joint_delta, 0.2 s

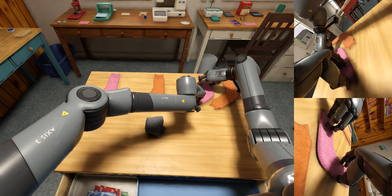R joints 31 35 11 64 70 -75 -99, 676 -428 134, 50 -5 -86, 27 96 10, 36, tips 16 21 123, 26 73 125, 6 73 124, -13 41 67. L joints 81 -3 -93 61 51 -36 33, 552 -297 133, 23 4 -97, -41 91 -6, 37, tips 16 -20 123, 26 -74 124, 6 -74 124, -13 -40 67. Torso joints 591. Base. Head -7 49. Camera 126 -9 679, 66 -8 -75, -12 -99 0

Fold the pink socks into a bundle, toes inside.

R506500498487501502494501t501500500i500500500m500500500r500499500 L496494493488503510499501t501501500i500500500m500500500r500500500 B500500500
